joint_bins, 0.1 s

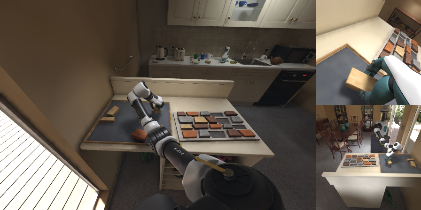R joints 52 10 58 -33 -107 101, 573 -437 965, 19 -8 -98, -43 -90 -1, 36, tips 15 22 124, 24 73 125, 7 73 125, -10 41 57, -21 41 52. Torso joints 348. Base. Head -38 36. Camera 80 -57 1463, 62 -50 -61, -61 -79 2

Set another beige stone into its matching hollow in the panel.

117 137 146 142 136 106 57 128 127 129 128 129 128 128 129 128 128 128 128 128 129 127 128 128 128 128 128 128
